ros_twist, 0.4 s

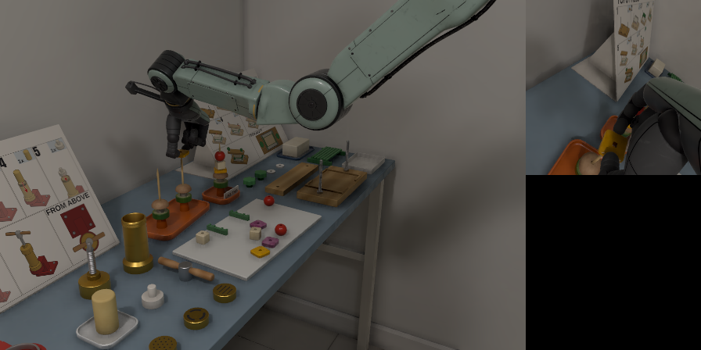R 769 -99 158, 13 5 -99, 11 -99 -4, 15, tips 22 32 129, 24 79 131, 8 53 78, -13 50 69. Camera 38 876 577, 43 -83 -36, -89 -46 0

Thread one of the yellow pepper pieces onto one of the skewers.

twist: {linear: {x: 0.000, y: -0.002, z: -0.030}, angular: {x: 0.00, y: 0.00, z: 0.00}}
gripper: {position: 0.011}
thumb: {thumb_x: 0.000, thumb_y: 0.000, thumb_z: 0.000}
index: {index_x: 0.000, index_y: 0.000, index_z: 0.000}
middle: {middle_x: 0.000, middle_y: 0.000, middle_z: 0.000}
ring: {ring_x: 0.000, ring_y: 0.000, ring_z: 0.000}
